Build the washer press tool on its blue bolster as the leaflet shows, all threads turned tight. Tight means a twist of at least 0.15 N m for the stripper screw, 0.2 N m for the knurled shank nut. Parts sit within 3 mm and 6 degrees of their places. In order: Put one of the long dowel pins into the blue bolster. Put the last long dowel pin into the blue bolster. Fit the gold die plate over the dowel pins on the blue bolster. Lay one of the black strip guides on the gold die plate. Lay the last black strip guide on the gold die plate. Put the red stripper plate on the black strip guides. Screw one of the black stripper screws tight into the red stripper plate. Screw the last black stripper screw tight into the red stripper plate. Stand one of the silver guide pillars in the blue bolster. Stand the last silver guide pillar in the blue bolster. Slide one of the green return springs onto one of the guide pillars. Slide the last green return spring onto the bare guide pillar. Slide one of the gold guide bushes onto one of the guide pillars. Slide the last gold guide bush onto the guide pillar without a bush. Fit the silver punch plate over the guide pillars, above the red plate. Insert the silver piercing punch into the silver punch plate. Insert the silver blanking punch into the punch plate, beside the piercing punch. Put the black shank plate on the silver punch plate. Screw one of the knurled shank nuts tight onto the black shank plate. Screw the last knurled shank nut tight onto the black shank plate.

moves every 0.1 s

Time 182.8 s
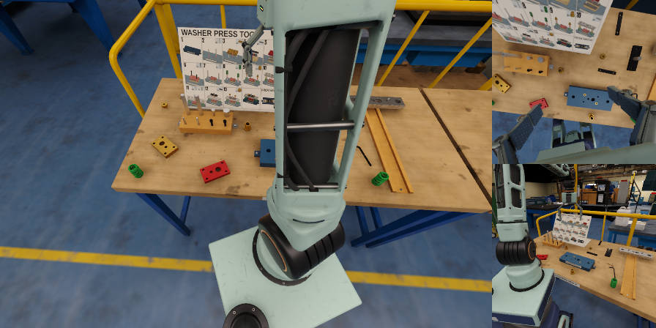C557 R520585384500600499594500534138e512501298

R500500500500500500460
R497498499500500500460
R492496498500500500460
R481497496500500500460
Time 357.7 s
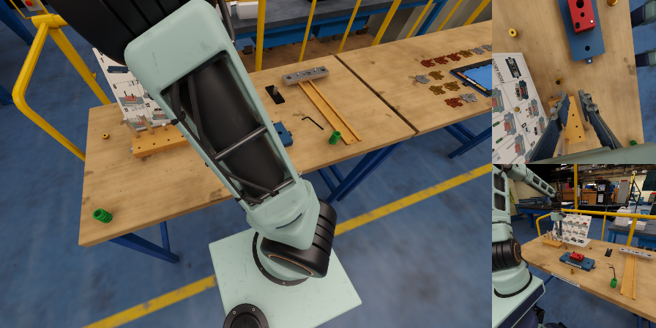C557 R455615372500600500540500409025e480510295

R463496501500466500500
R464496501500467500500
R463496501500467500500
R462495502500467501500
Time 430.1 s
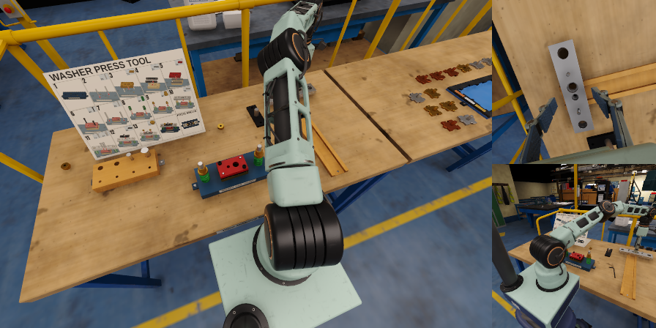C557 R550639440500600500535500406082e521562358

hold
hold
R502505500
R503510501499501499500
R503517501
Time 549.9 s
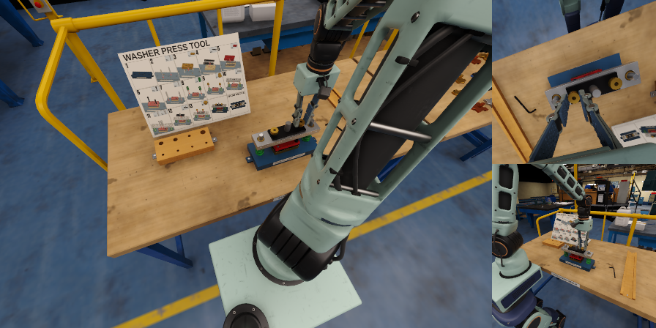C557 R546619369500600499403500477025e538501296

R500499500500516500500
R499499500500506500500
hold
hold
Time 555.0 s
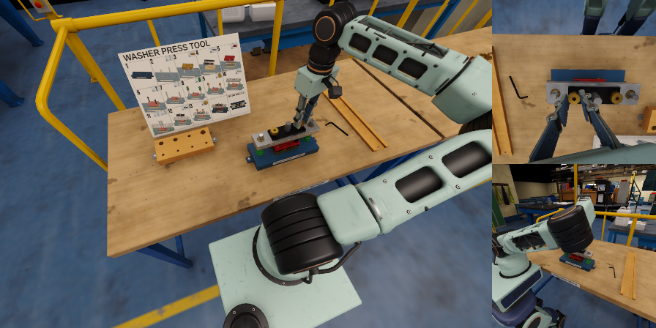C557 R546619369500600500416500445026e602557302

R499500500500542500500e495484495
R499500500500550500500
R500500500500554500500
R500500500500554500500e491477493
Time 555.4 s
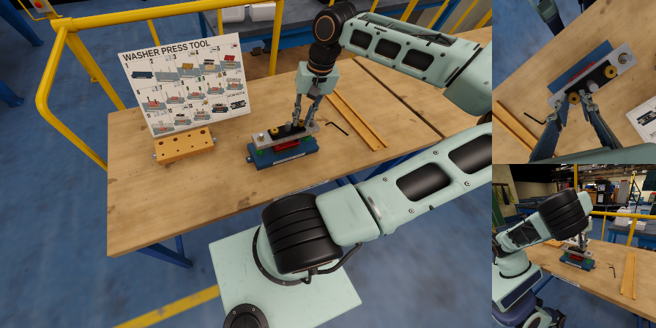C557 R546619369500600500401500513026e599547299

R500500500500553500500
R500500500500553500500
R500500500500553500500e488477494
R500500500500554500500
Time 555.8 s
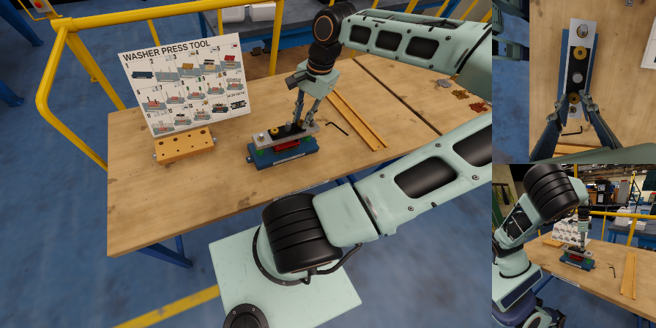C557 R546620369500600500440500580026e594538296

R501500500500554500500
R501500500500553500500e482477495
R501500500500553500500
R501499500500554499500e478476497
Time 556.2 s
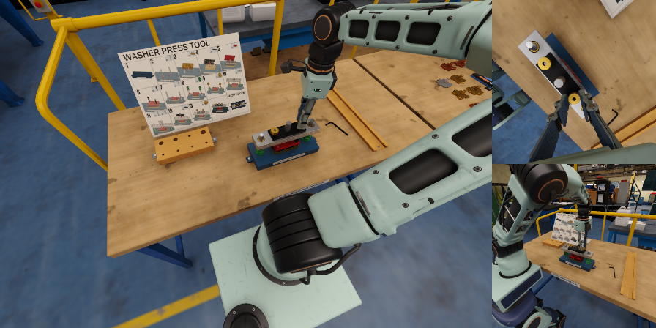C557 R545619369500600500516500599026e586527294

R501499500500554499500
R500499500500554500500
R500499500500554500500e474478499
R500499499500553499500
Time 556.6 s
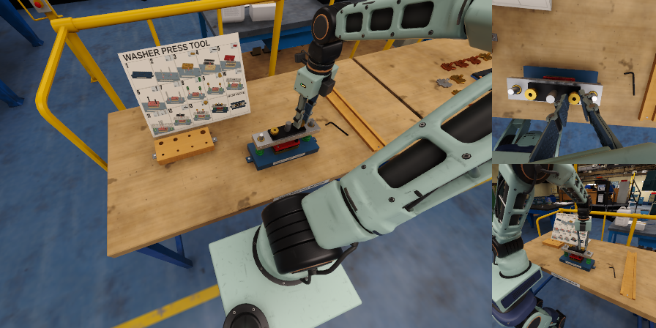C557 R546620369500600500582500557026e576517293

R500499499500554500500
R500499499500554500500e474484501
R500499500499553500500
R499499500499553500500
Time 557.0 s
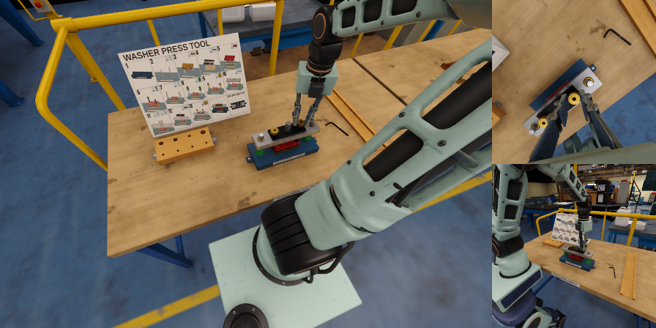C557 R546620369500600499598500479026e564510293

R499499499500553500500e475488501
R499499499500552500500
R499499500500553500500e479492502
R499499500500553500500
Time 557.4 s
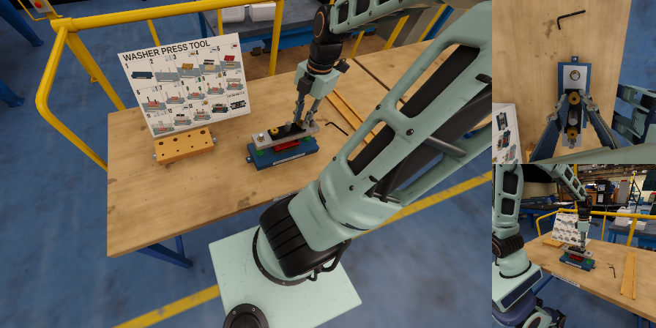C557 R546620369500600499553499415026e554505294

R498499500500553500500e483494501
R498499500500554500500
R498499500500553500500
R498499500500552500500e488497501
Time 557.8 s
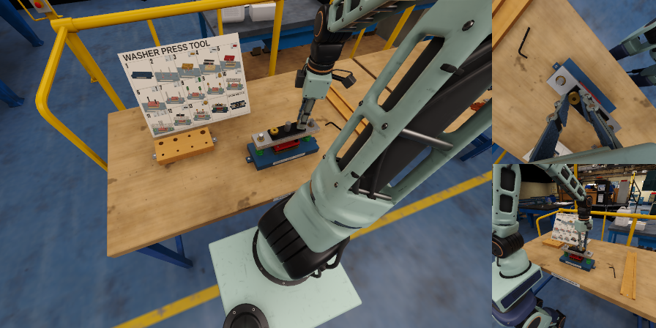C557 R546620368500600499476499403026e547503295

R498499501500554500500
R498499501500554500500
R498499501501552500500
R499499501501551500500e493498500
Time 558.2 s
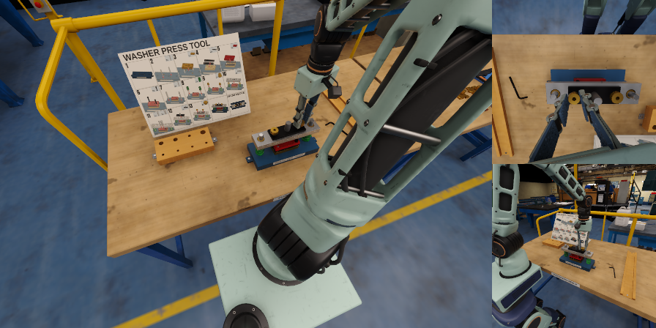C557 R546620368500600499413499450026e542502295

R499499501500541500500
R499499501500529500500e490499501
R499499501500517500500
hold
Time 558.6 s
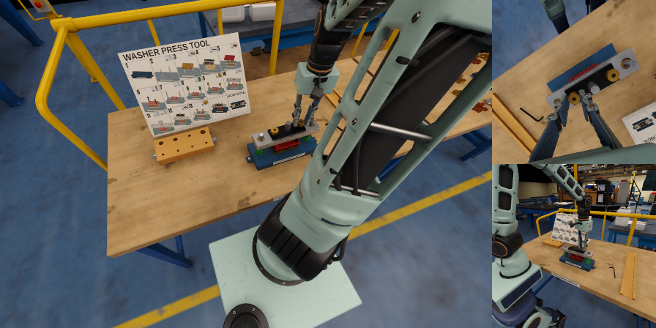C557 R546620369500600499400500495026e539501296

hold
R500499500501485500510
R500499500501469500509
R499499501500457500500
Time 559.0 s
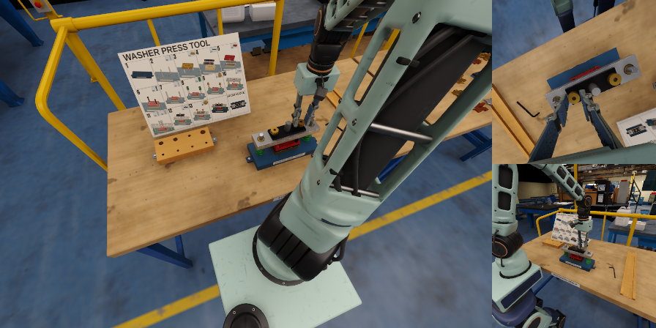C557 R546619369500600500403500475033e539501295

R500500500500450500500
R500501500500447501500
R500501499500446501500
R500500500500446500500e511502500
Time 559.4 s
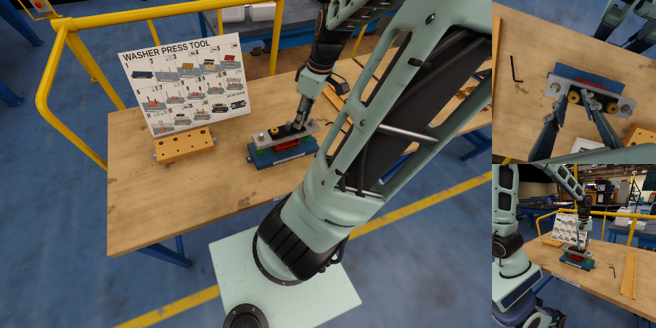C557 R545620369499600500449499414035e542502295

R500500500500447500500
R501500500500447500500
R500500500500446500500e512503499
R500500500500447500500
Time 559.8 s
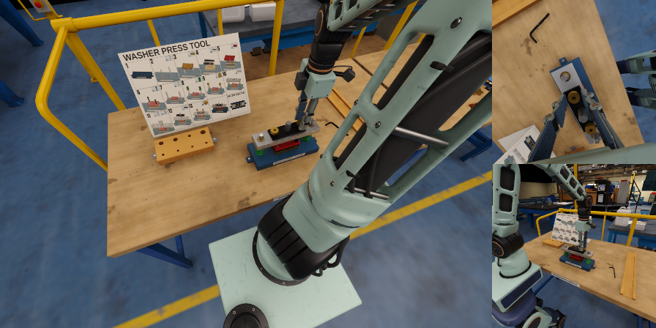C557 R546620369499600499527499404035e547503295

R500500500500448500500
R500500499500447500500e516505499
R500500499500447500500
R501501500500447500500
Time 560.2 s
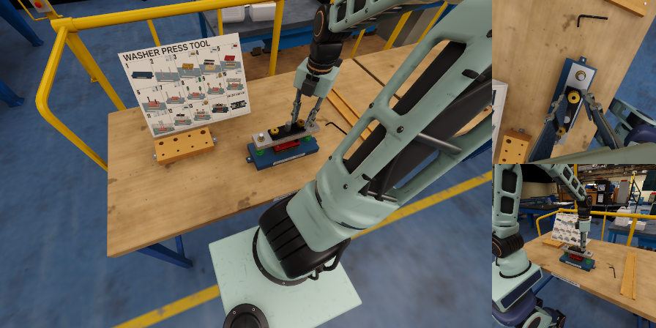C557 R546620369500600499588500452035e553505294

R500501500500447500500e521509499
R500500500500447500500
R500500500500447500500
R499500500499446500500e526514500
